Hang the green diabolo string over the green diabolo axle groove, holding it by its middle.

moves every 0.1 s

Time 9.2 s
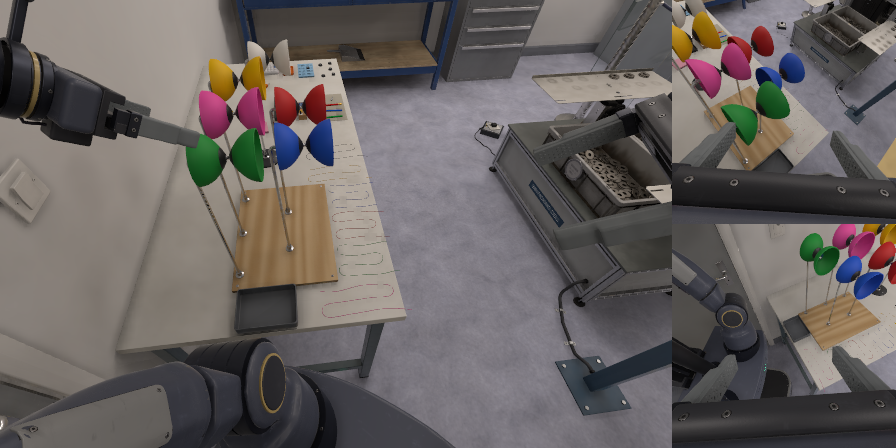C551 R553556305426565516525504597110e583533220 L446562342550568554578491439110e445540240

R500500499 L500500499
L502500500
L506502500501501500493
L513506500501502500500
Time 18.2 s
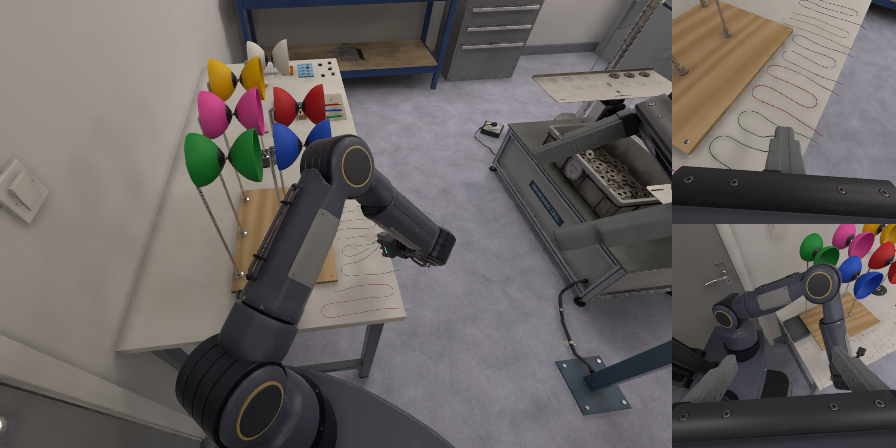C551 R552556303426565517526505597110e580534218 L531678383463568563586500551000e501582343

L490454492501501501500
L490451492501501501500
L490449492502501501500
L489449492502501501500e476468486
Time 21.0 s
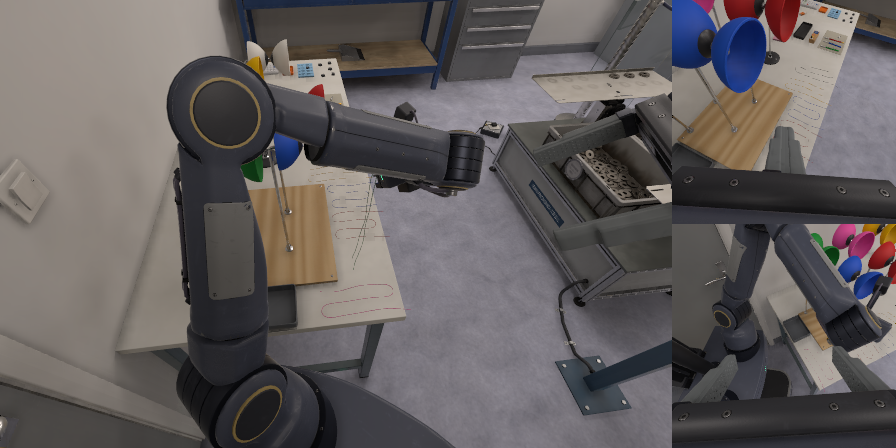C551 R552556303426565517526504597110e581534218 L521611376464564567588500547000e472544319

hold
hold
hold
hold
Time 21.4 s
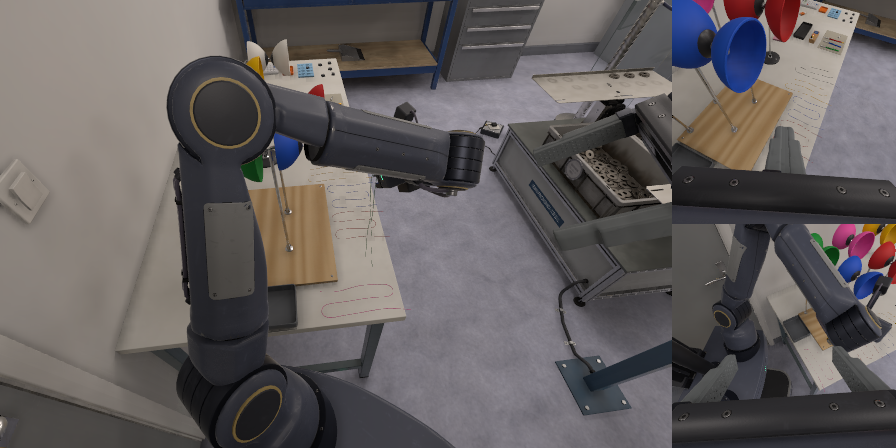C551 R552556303426565517526504597110e581534218 L521611376464564567588500547000e472544319

hold
hold
hold
hold
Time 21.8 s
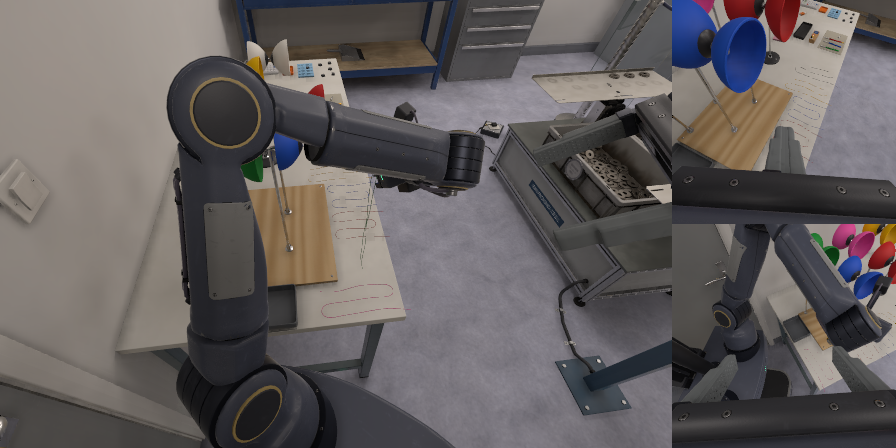C551 R552556303426565517526504597110e581534218 L521611376464564567588500547000e472544319

hold
hold
hold
hold
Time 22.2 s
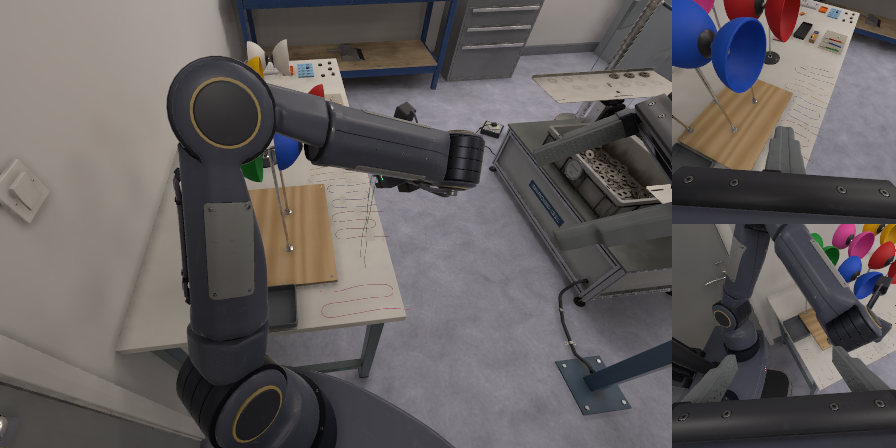C551 R552556303426565517526504597110e581534218 L521611376464564567588500547000e472544319

hold
hold
L498498498
L497496497501501500500
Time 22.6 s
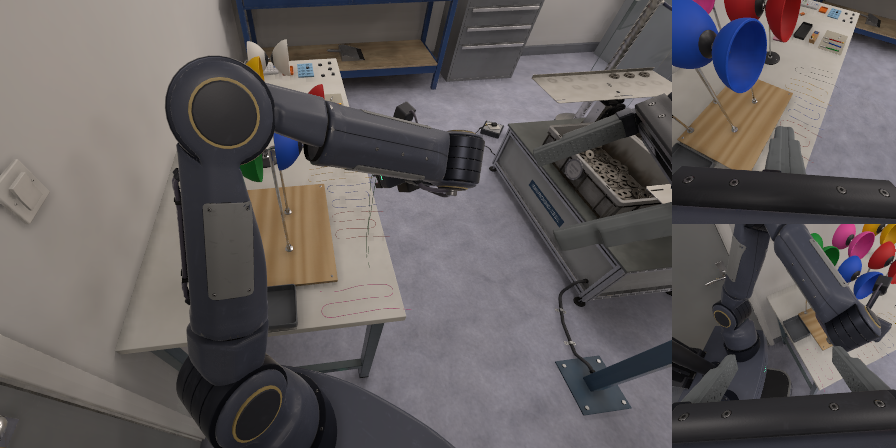C551 R552556303426565517526505597110e581534218 L521611376464564567588500547000e472544319

L494491495501502500500
L492487494500502500500
L488483493500502500500
L486479492500503500500
